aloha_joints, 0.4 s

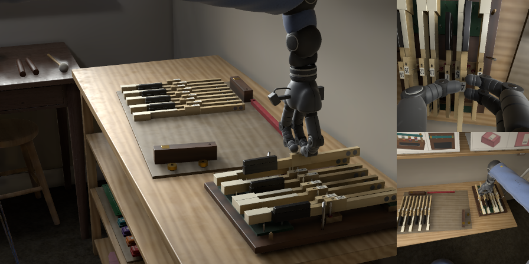R joints 108 52 -125 71 -74 14 19, 859 -638 99, 2 -5 -100, 1 100 -5, 6, tips 0 -15 159, 15 13 160, -15 13 160. Torso joints 678. Base. Camera 174 -1884 714, 30 88 -37, 94 -33 -1
[1.892, 0.904, -2.182, 1.247, -1.288, 0.239, 0.337, 0.04, 0.000, -0.015, 0.159, 0.015, 0.013, 0.160, -0.015, 0.013, 0.160, 0.678, 0.000, 0.000, 0.000]

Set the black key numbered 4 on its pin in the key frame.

[1.889, 0.903, -2.181, 1.242, -1.284, 0.238, 0.336, 0.00, 0.000, -0.007, 0.153, 0.015, 0.008, 0.158, -0.015, 0.007, 0.157, 0.678, 0.000, 0.000, 0.000]
